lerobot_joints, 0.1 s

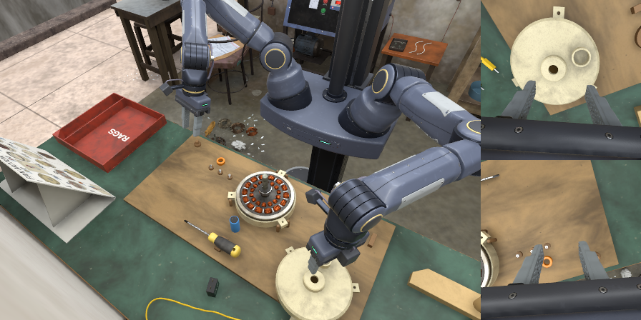R joints 64 34 80 114 110 -66 56, 449 -283 1046, 29 -6 -96, -22 -98 0, 46. L joints 31 65 72 66 104 -92 -91, 603 238 1011, 3 -5 -100, -86 51 -6, 66. Torso joints 578. Base. Camera 917 270 1673, -52 -41 -75, -56 83 -7
{"right_j1.pos": 63.8, "right_j2.pos": 34.5, "right_j3.pos": 80.3, "right_j4.pos": 114.1, "right_j5.pos": 110.2, "right_j6.pos": -66.2, "right_j7.pos": 56.0, "right_grip.pos": 42, "left_j1.pos": 31.4, "left_j2.pos": 64.9, "left_j3.pos": 71.7, "left_j4.pos": 65.8, "left_j5.pos": 104.4, "left_j6.pos": -91.7, "left_j7.pos": -91.5, "left_grip.pos": 60, "t1.pos": 577.6, "forward.pos": 0.0, "left.pos": 0.0, "turn_left.pos": 0.0}

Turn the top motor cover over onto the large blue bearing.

{"right_j1.pos": 64.4, "right_j2.pos": 34.2, "right_j3.pos": 80.1, "right_j4.pos": 113.9, "right_j5.pos": 110.0, "right_j6.pos": -66.2, "right_j7.pos": 55.7, "right_grip.pos": 42, "left_j1.pos": 28.1, "left_j2.pos": 67.0, "left_j3.pos": 70.0, "left_j4.pos": 62.2, "left_j5.pos": 102.4, "left_j6.pos": -93.4, "left_j7.pos": -107.2, "left_grip.pos": 60, "t1.pos": 577.7, "forward.pos": 0.0, "left.pos": 0.0, "turn_left.pos": 0.0}
